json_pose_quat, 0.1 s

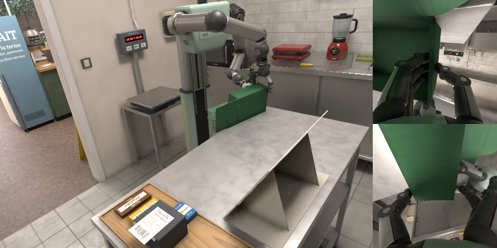R 424 121 1013, -12 18 -98, -99 1 12, 96, tips 0 -56 144, 23 102 129, 0 57 146, -23 103 129. L 393 130 946, 95 -18 -25, 18 98 -1, 4, tips 0 7 144, 23 -15 148, 0 -14 147, -23 -14 146. Base. Camera 1394 -991 1516, -78 45 -44, 55 83 -11
{"right": {"position": [0.424, 0.121, 1.013], "rotation": [0.022, -0.697, 0.709, 0.106], "gripper": 0.096, "thumb": [0.000, -0.056, 0.144], "index": [0.023, 0.102, 0.129], "middle": [0.000, 0.057, 0.146], "ring": [-0.023, 0.103, 0.129]}, "left": {"position": [0.393, 0.130, 0.946], "rotation": [0.610, 0.069, 0.787, -0.058], "gripper": 0.004, "thumb": [0.000, 0.007, 0.144], "index": [0.023, -0.015, 0.148], "middle": [0.000, -0.014, 0.147], "ring": [-0.023, -0.014, 0.146]}, "base": [0.000, 0.000, 0.000]}

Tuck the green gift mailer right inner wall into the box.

{"right": {"position": [0.423, 0.121, 1.014], "rotation": [0.022, -0.697, 0.709, 0.107], "gripper": 0.087, "thumb": [0.000, -0.053, 0.145], "index": [0.023, 0.103, 0.129], "middle": [0.000, 0.051, 0.147]}, "left": {"position": [0.393, 0.130, 0.945], "rotation": [0.610, 0.071, 0.787, -0.057], "gripper": 0.000, "thumb": [0.000, -0.005, 0.138], "index": [0.023, -0.004, 0.144], "middle": [0.000, -0.007, 0.144], "ring": [-0.023, -0.009, 0.144]}}
